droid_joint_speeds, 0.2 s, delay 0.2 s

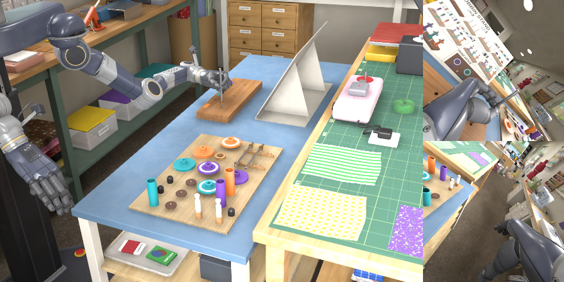R joints 43 49 -34 118 35 -115 18, 457 -257 173, 0 0 -100, 100 0 0, 96, tips 15 -12 123, 21 106 124, 4 106 125, -13 107 122, -28 104 102. L joints 59 51 53 44 49 -109 -9, 401 595 119, 60 -80 -2, -80 -60 -1, 3, tips 15 -38 124, 23 -56 125, 7 -56 125, -10 -43 56, -22 -42 51. Torso joints 527. Base. Camera 1282 -827 808, -48 73 -48, 85 53 -5

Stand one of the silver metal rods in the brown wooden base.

[0.00, 0.00, 0.00, 0.00, 0.00, 0.00, 0.00, 0.00, 0.000, 0.000, 0.000, 0.000, 0.000, 0.000, 0.000, 0.000, 0.000, 0.000, 0.000, 0.000, 0.000, 0.000, 0.000, 0.01, 0.00, -0.01, -0.04, -0.01, 0.02, -0.02, 1.00, 0.000, 0.000, 0.000, 0.000, 0.000, 0.000, 0.000, 0.000, 0.000, 0.000, 0.000, 0.000, 0.000, 0.000, 0.000, 0.000, 0.000, 0.000, 0.00]
